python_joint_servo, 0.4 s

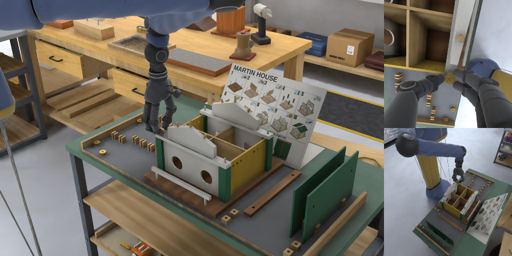R joints 94 40 -119 118 -65 -10 -25, 618 -198 197, -1 0 -100, -98 -17 1, 17, tips 0 -18 176, 15 20 177, -15 22 178. Torso joints 885. Base. Camera -241 -1312 968, 58 65 -49, 73 -68 -3
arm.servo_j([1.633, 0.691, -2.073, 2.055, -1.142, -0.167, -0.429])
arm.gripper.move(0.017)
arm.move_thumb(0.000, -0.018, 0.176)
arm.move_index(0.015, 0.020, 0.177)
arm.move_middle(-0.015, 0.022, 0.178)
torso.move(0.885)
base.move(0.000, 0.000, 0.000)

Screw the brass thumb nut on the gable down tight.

arm.servo_j([1.588, 0.719, -2.007, 2.055, -1.185, -0.178, 0.349])
arm.gripper.move(0.000)
arm.move_thumb(0.000, -0.013, 0.174)
arm.move_index(0.015, 0.015, 0.176)
arm.move_middle(-0.015, 0.017, 0.176)
torso.move(0.882)
